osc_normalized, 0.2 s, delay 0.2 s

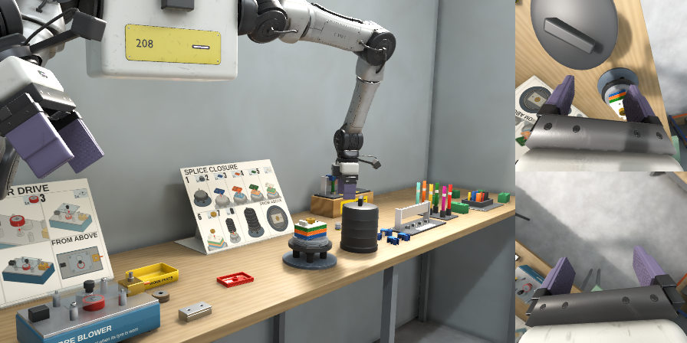R 545 -285 438, 34 46 -82, 88 -46 10, 94. L -134 660 200, 0 0 -100, 89 -46 0, 78. Base. Camera 1092 -363 502, -86 48 -15, 49 87 1

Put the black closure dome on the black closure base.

[0.000, 0.000, 0.000, 0.000, 0.000, 0.000, -1.00, -0.026, 0.133, 0.022, 0.004, 0.011, -0.135, -0.67, 0.000, 0.000, 0.000]
